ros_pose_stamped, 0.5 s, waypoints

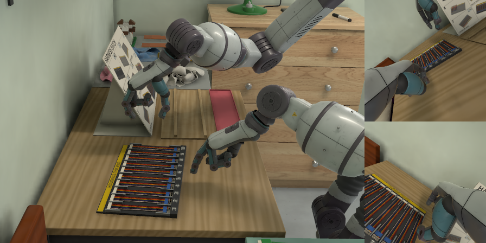R 682 -10 132, -5 0 -100, 100 2 -5, 42, tips 22 15 148, 21 101 149, 9 54 92. L 467 173 45, 0 0 -100, -100 3 0, 0, tips 44 -96 117, 40 -137 150, 7 -50 81. Base. Camera 594 1237 697, -1 -91 -42, -100 0 3
right_pose: {position: {x: 0.6824, y: -0.0102, z: 0.1322}, orientation: {x: -0.701, y: -0.712, z: 0.016, w: 0.019}}
right_gripper: {position: 0.0421}
right_thumb: {thumb_x: 0.0219, thumb_y: 0.0150, thumb_z: 0.1481}
right_index: {index_x: 0.0213, index_y: 0.1012, index_z: 0.1495}
right_middle: {middle_x: 0.0087, middle_y: 0.0540, middle_z: 0.0923}
left_pose: {position: {x: 0.4674, y: 0.1726, z: 0.0454}, orientation: {x: -0.695, y: 0.719, z: 0.002, w: 0.001}}
left_gripper: {position: 0.0000}
left_thumb: {thumb_x: 0.0439, thumb_y: -0.0957, thumb_z: 0.1171}
left_index: {index_x: 0.0402, index_y: -0.1366, index_z: 0.1495}
left_middle: {middle_x: 0.0072, middle_y: -0.0497, middle_z: 0.0805}
base: {forward: 0.0000, left: 0.0000, turn_left: 0.000}

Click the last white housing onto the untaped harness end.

right_pose: {position: {x: 0.6823, y: -0.0104, z: 0.1313}, orientation: {x: -0.701, y: -0.712, z: 0.016, w: 0.019}}
right_gripper: {position: 0.0423}
right_thumb: {thumb_x: 0.0214, thumb_y: 0.0150, thumb_z: 0.1482}
right_index: {index_x: 0.0211, index_y: 0.1013, index_z: 0.1494}
right_middle: {middle_x: 0.0087, middle_y: 0.0540, middle_z: 0.0925}
left_pose: {position: {x: 0.4350, y: 0.1870, z: 0.1209}, orientation: {x: -0.695, y: 0.719, z: 0.005, w: 0.000}}
left_thumb: {thumb_x: 0.0438, thumb_y: -0.0960, thumb_z: 0.1168}
left_index: {index_x: 0.0403, index_y: -0.1364, index_z: 0.1496}
left_middle: {middle_x: 0.0073, middle_y: -0.0498, middle_z: 0.0804}
